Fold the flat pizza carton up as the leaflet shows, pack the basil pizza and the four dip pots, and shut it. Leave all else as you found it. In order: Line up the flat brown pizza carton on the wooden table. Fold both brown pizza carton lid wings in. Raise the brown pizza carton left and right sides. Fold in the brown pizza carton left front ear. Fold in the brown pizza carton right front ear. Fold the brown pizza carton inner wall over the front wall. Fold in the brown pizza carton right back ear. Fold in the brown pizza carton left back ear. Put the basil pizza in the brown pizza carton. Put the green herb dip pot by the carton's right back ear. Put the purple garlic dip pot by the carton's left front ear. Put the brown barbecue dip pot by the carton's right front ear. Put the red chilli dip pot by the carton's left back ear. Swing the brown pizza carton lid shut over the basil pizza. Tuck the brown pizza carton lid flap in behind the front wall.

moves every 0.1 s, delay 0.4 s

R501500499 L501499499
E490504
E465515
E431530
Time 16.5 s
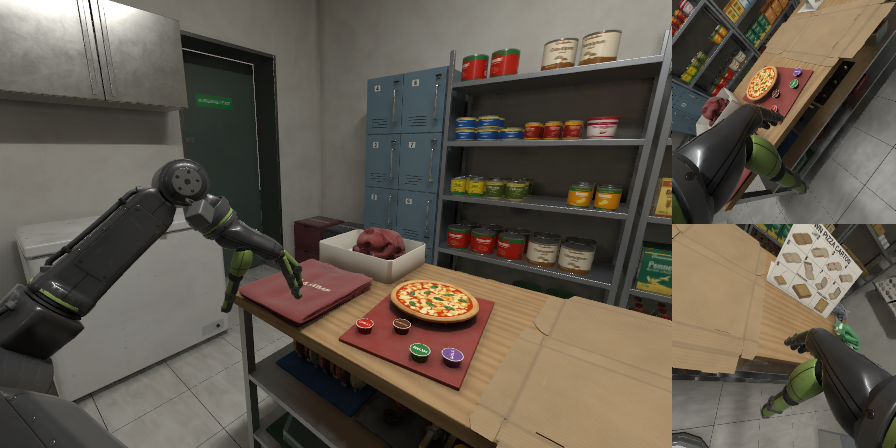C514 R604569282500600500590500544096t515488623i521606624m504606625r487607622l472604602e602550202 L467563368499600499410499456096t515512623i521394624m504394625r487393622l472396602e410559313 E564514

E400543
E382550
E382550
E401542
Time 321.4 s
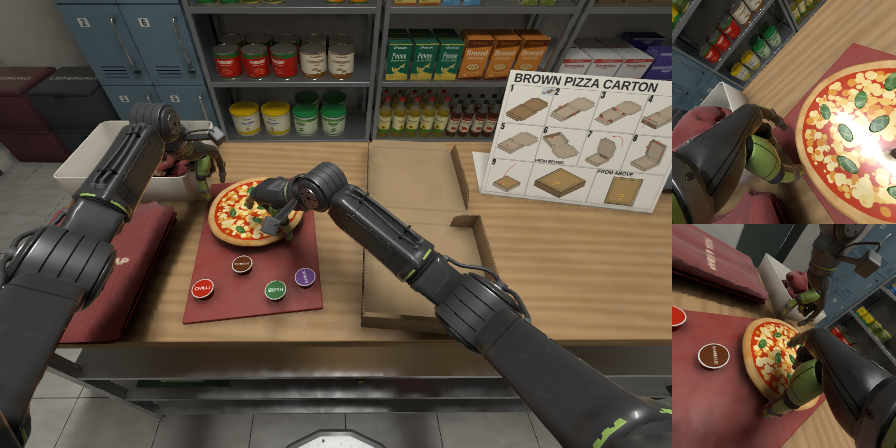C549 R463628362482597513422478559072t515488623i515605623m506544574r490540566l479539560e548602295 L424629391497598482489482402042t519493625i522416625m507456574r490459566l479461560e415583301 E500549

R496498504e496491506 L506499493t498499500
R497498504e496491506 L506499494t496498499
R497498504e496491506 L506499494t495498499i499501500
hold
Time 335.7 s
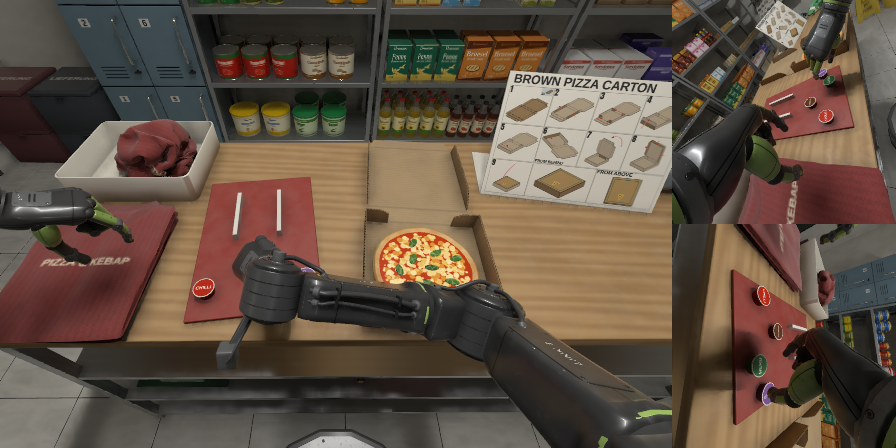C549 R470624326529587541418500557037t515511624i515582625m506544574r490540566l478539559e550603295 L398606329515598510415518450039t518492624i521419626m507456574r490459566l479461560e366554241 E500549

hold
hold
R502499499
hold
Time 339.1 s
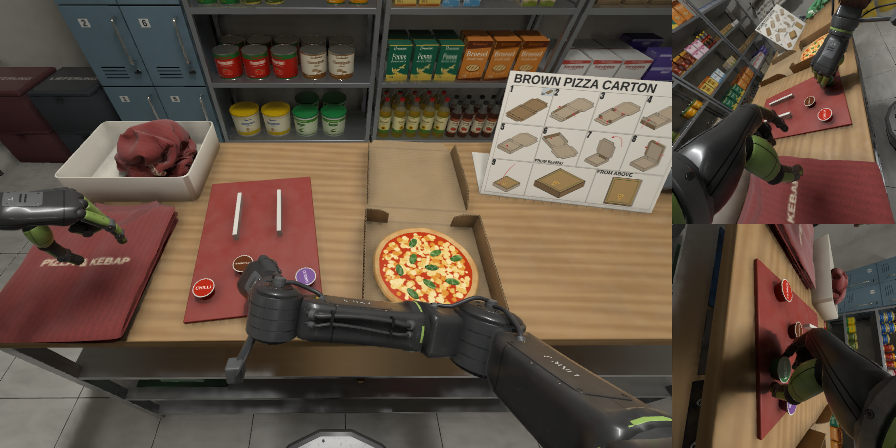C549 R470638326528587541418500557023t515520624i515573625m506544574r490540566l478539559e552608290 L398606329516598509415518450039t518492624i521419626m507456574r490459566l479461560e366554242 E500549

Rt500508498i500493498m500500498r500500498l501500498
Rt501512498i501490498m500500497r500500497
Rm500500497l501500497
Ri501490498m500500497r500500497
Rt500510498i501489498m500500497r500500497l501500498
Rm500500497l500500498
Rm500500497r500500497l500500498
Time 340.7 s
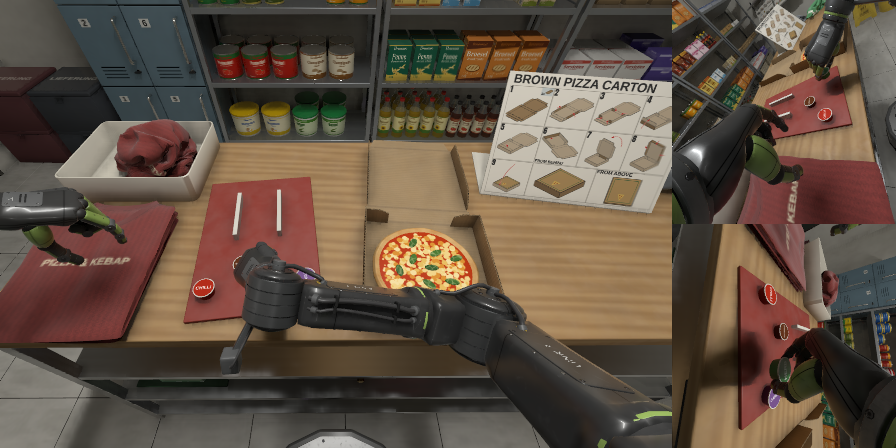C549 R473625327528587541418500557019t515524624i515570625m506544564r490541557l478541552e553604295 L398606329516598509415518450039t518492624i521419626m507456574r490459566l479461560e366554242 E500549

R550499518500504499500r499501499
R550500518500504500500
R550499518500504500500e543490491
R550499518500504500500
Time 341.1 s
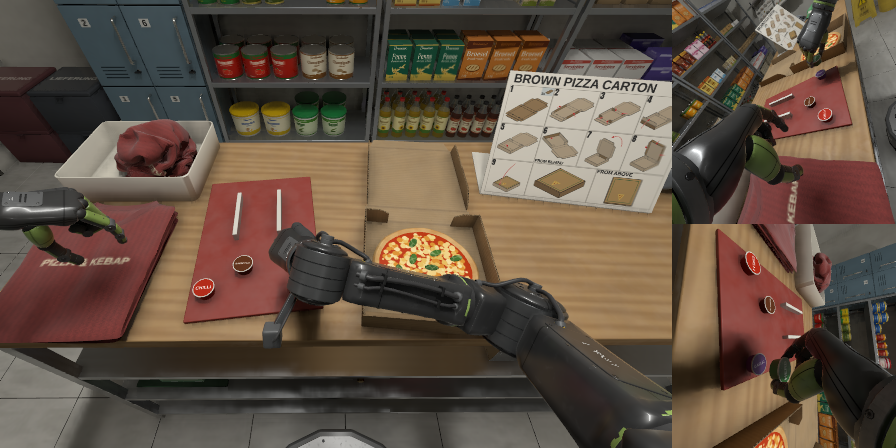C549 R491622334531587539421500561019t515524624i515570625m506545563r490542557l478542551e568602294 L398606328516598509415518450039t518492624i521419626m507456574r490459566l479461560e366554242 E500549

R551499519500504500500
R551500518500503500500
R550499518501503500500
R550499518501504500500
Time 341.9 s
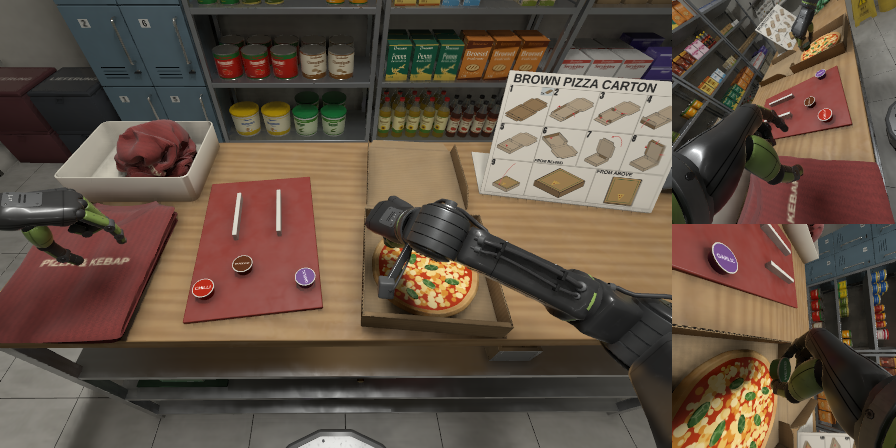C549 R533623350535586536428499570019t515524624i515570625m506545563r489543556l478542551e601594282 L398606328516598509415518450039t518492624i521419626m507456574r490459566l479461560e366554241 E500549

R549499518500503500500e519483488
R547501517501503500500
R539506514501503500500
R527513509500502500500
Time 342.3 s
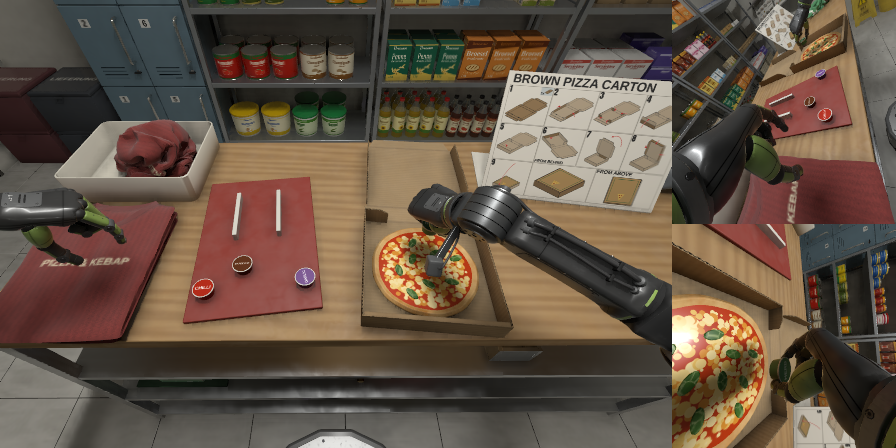C549 R555623358537587534432500574019t515524624i515570625m506545563r489543556l478542551e612588276 L398606328516598509415518450039t518492624i521419626m507456574r490459566l479461560e365554242 E500549

R515519504500501500500
R506524501
R501524499
R500520499
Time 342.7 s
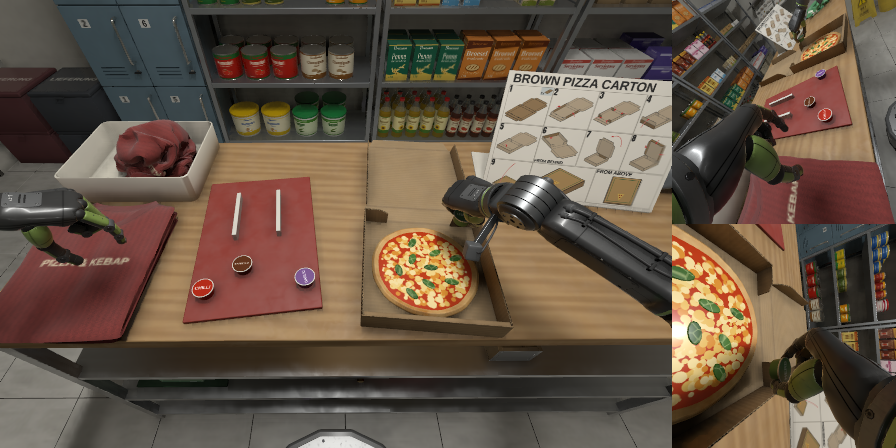C549 R571626365538587533435500576019t515524624i515570625m506545563r489543556l478542551e616584272 L398606328516598509415518450039t518492624i521419626m507456574r490459566l479461560e365554242 E500549

R500515499
R500512499
R501508499
R501504499
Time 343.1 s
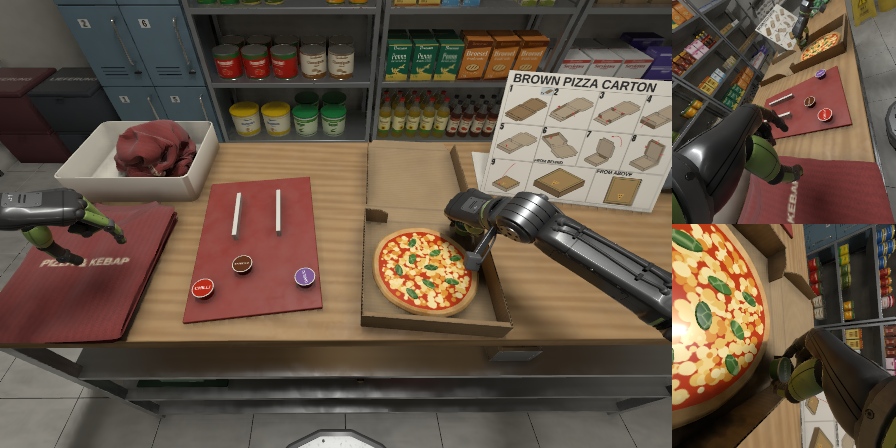C549 R573636365538587532435500576019t515524624i515570625m506545563r489543556l478542551e615587270 L398606328516598509415518450039t518492624i521419626m507456574r490459566l479461560e365554241 E500549

hold
hold
hold
hold
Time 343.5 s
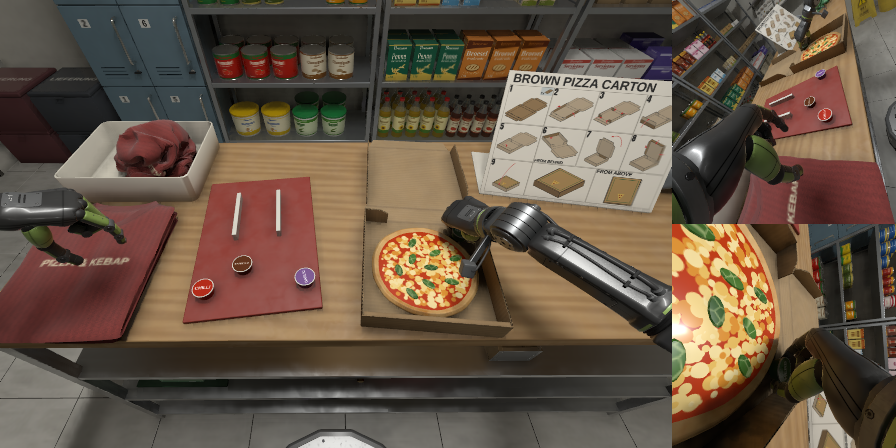C549 R573640365538586533435500576019t515524624i515570625m506545563r489543556l478542551e614589270 L398606328516598509415518450039t518492624i521419626m507456574r490459566l479461560e365554242 E500549

Rt500505499i501495499
Rt501500500i500500501
Rt500498500i500502500
Rt500496500i500504500
Rt500492500i500508499m500499503r500499502l500499501
Rt500491500m500499507r501497503l500500503
Rt500492500i500504500m500498507r500498506l500499504
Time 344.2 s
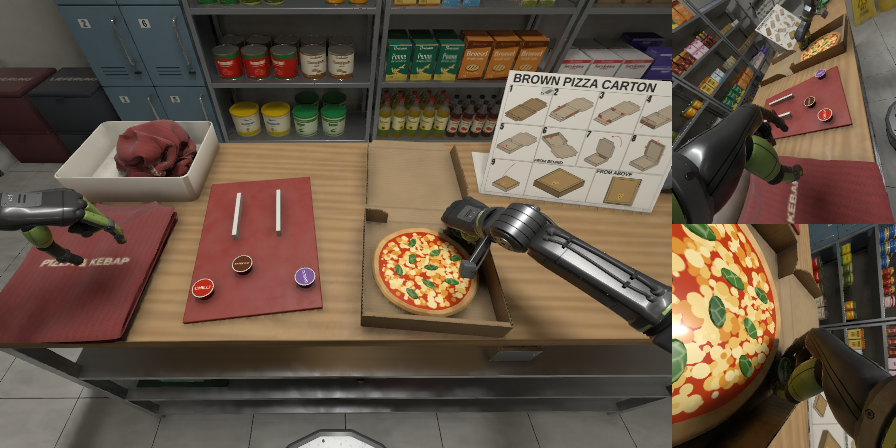C549 R573640365538587533435500576021t515522624i515572626m506545563r489543556l478542551e614589270 L398606328516598509415518450039t518492624i521419626m507456574r490459566l479461560e365554242 E500549

Rm500499507r500499504
Rt501500500m500500505r500500503l501498505
Rt500502500r500500502
Rr500500502
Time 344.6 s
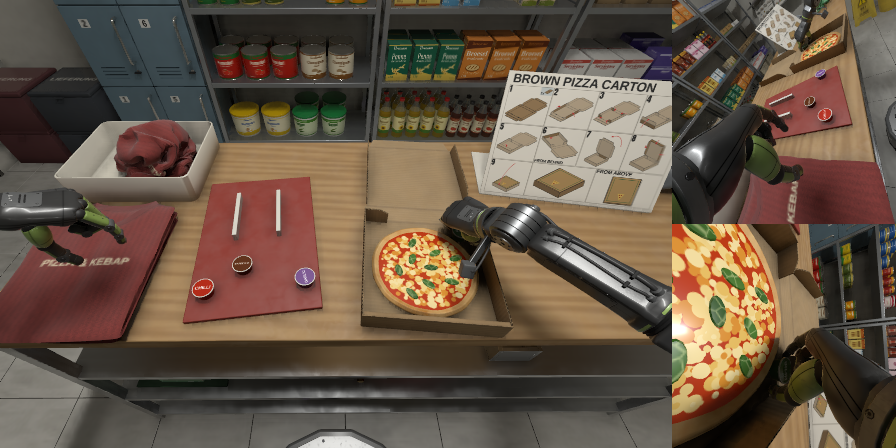C549 R573640365538587532435500576033t515514624i515579625m506543569r490540559l478541554e614589270 L398606328516598509415518450039t518492624i521419626m507456574r490459566l479461560e365554242 E500549

Rt500502500m500500501r500500502l500500502
Rr500500502
R501490499r500500502
R501474499l501500500
R498464499499500501500
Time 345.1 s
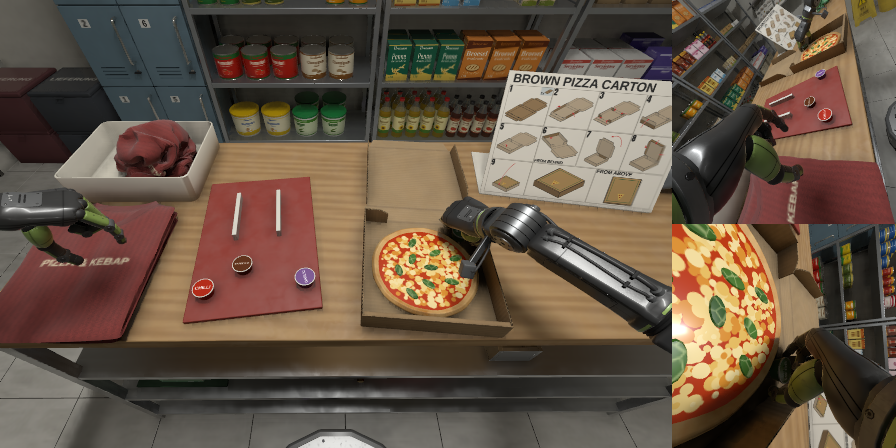C549 R573640365538587533435500576032t515514624i515579625m506543574r490540564l478539559e614589270 L398606328516598509415518450039t518492624i521419626m507456574r490459566l479461560e365554242 E500549

R493465497498500502500
R483473493496500505500
R472482489493500508500
R461490487491500510500
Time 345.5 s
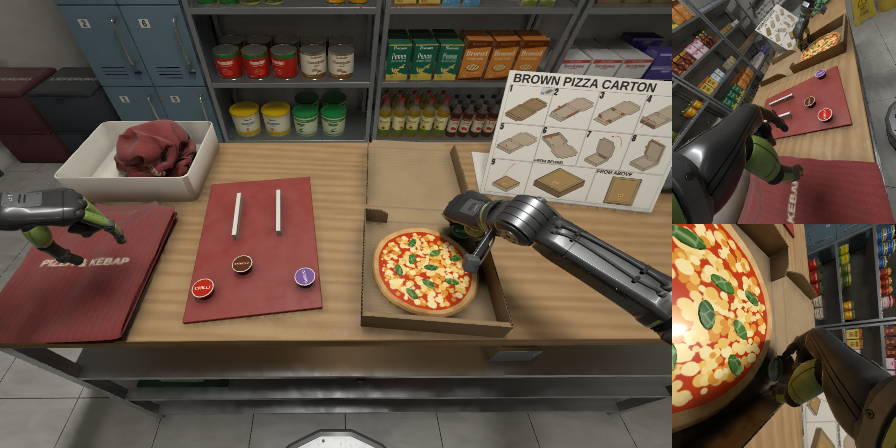C549 R572631365538587532435500576032t515515624i515579625m506543574r490540565l479539559e616586271 L398606328516598509415518450039t518492624i521419626m507456574r490459566l479461560e365554242 E500549

R455496485490500512500
R452498484489500513500e485506516
R452499483489500514500
R452500482489500514500
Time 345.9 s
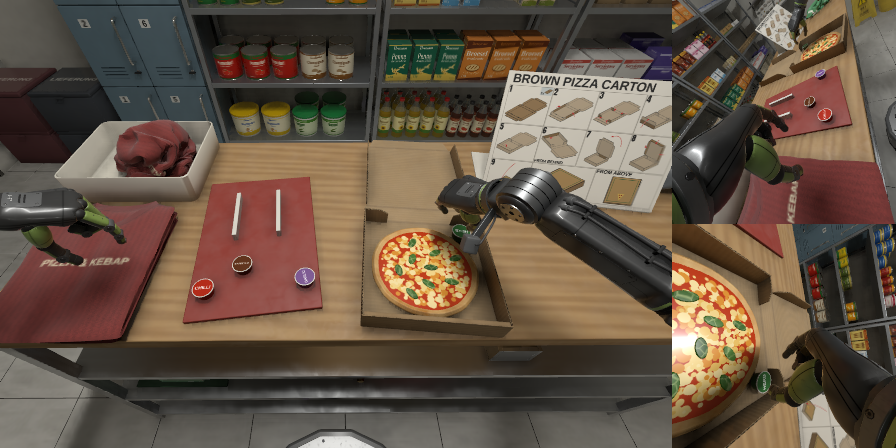C549 R560623361528593524435500576032t515515624i515579625m506543574r490540565l479539559e614585275 L398606328516598509415518450039t518492624i521419626m507456574r490459566l479461560e365554242 E500549

R452500482488500513500
R452500483488500513500
R452500484489500514500
R452500483489500514500
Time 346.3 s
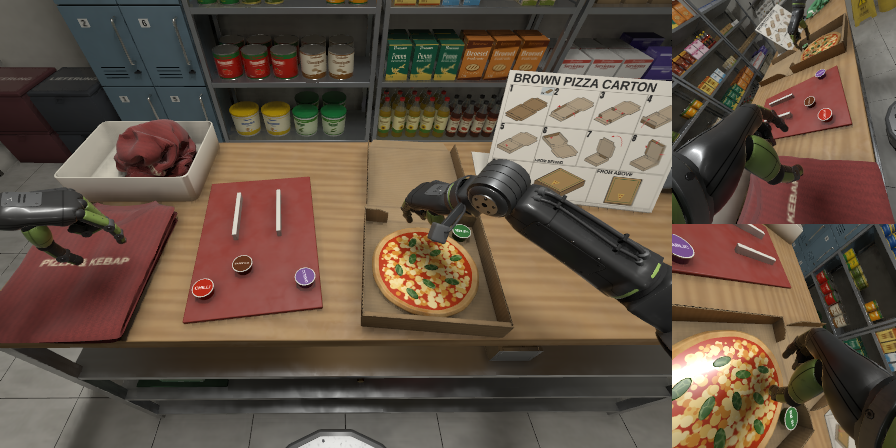C549 R539623353509599508435499576032t515515624i515579625m506543574r490540565l479539559e607588281 L398606328516598509415518450039t518492624i521419626m507456574r490459566l479461560e366554241 E500549

R453500483489500514500
R452501483489500514500
R451501483489500513500
R452501483489500513500
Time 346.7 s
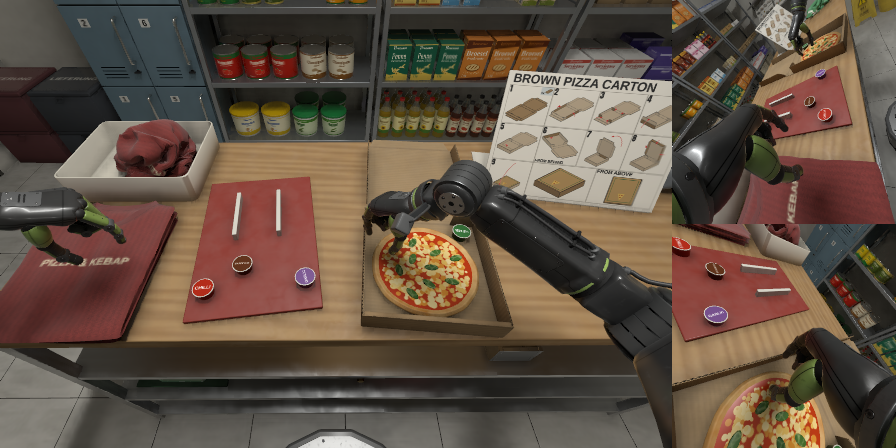C549 R517624346490599491435500576032t515515624i515579625m506543574r490540565l479539559e597594286 L398606328516598509415518450039t518492624i521419626m507456574r490459566l479461560e366554241 E500549

R452501483489500514500
R463500486491500511500
R483500493
hold
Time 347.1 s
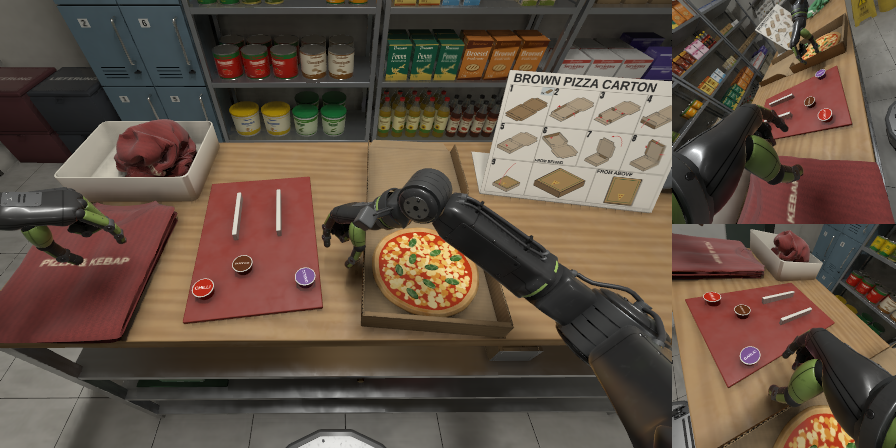C549 R495624338471592475435500576032t515515624i515579625m506543574r490540565l479539559e585601289 L398606328516598509415518450039t518492624i521419626m507456574r490459566l479461560e366554241 E500549

R502499499
hold
R501505499t500497500i500503500
R501516499
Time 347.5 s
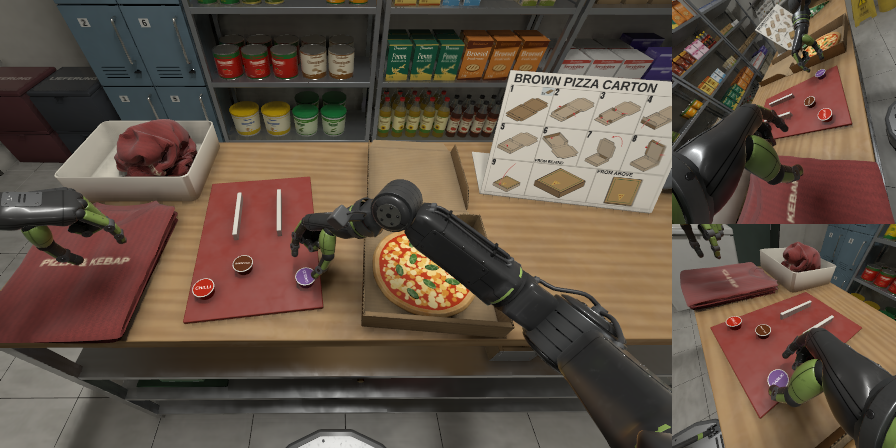C549 R485624334462587468435500576032t515515624i515579625m506543574r490540565l479539559e579604289 L398606328516598509415518450039t518492624i521419626m507456574r490459566l479461560e366554241 E500549

R501522499500501501500t500497500
R501521499
R502518499
R501516499
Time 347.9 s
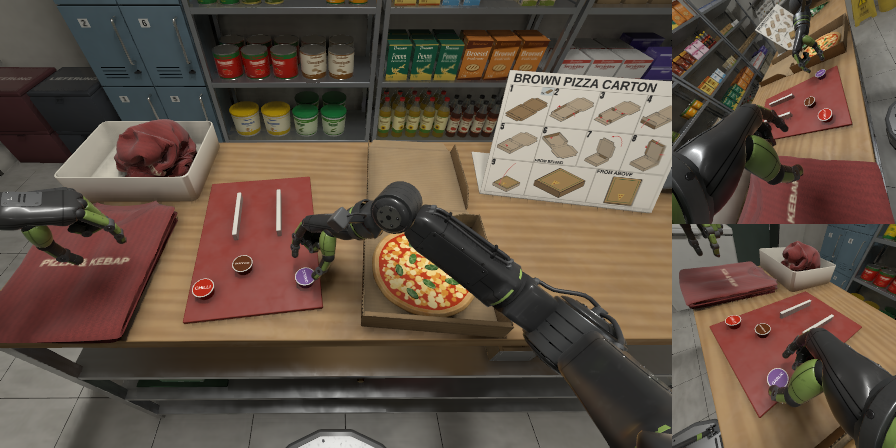C549 R485628334462587468435500576034t515513624i515581625m506543574r490540565l479539559e579605288 L398606328516598509415518450039t518492624i521419626m507456574r490459566l479461560e366554241 E500549

R501511500
R501505499
hold
hold
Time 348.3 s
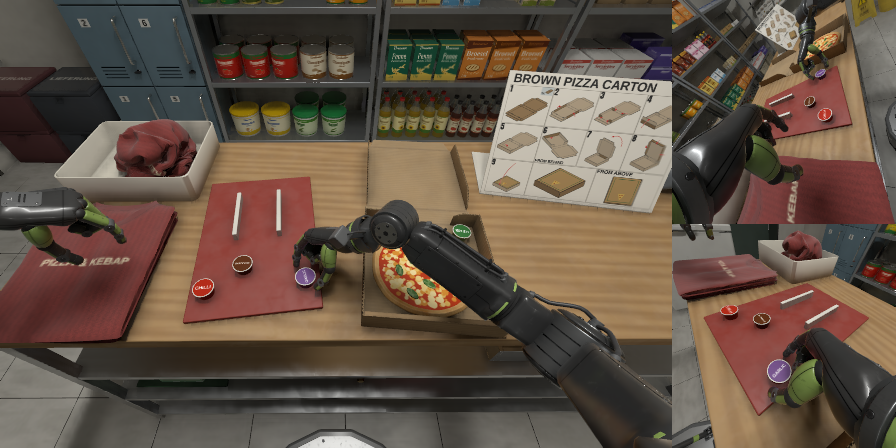C549 R485636334461586468436500577036t515512624i515582625m506543574r490540565l479539559e579608285 L398606328516598509415518450039t518492624i521419626m507456574r490459566l479461560e366554241 E500549

hold
Rt500506500i500495500
hold
Ri500495500
Rt500504500i500495500
Rt500503500i500495500
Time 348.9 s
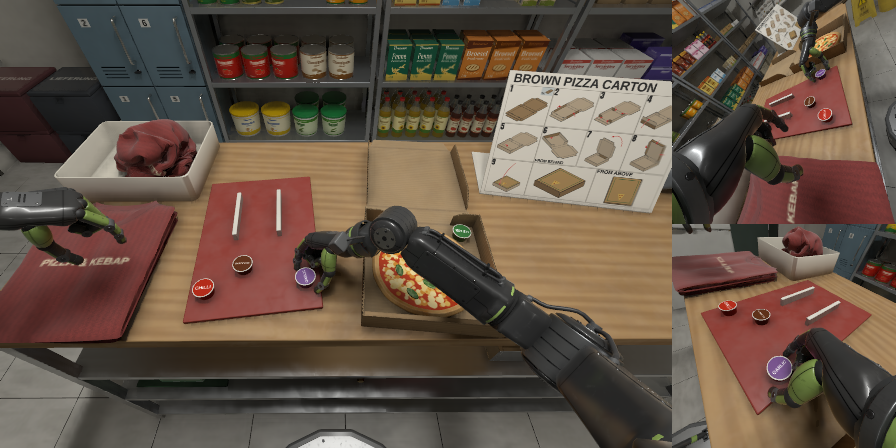C549 R485638334461586468436500577036t515512624i515582625m506543574r490540565l479539559e579609284 L398606328516598509415518450039t518492624i521419626m507456574r490459566l479461560e366554241 E500549

Rt500503500i500495500
Rt500504500i500495500
Rt500504500i500495500
Rt500504500i500495500
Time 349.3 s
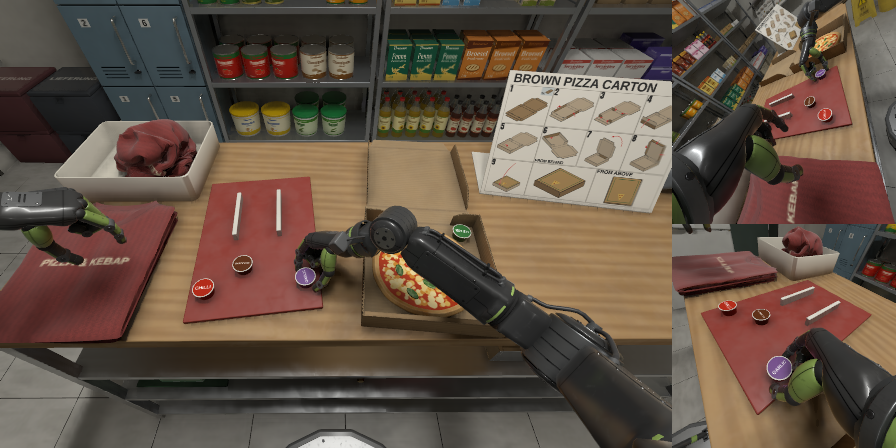C549 R485638334461586468436500577026t515518624i515575625m506543574r490540565l479539559e579609284 L398606328516598509415518450039t518492624i521419626m507456574r490459566l479461560e366554241 E500549

Rt500501500i500498500
Rt501506499i501494499m500500499r500500499l500500499
Rt501510498i502490497m500500497r500500497l500500497
hold
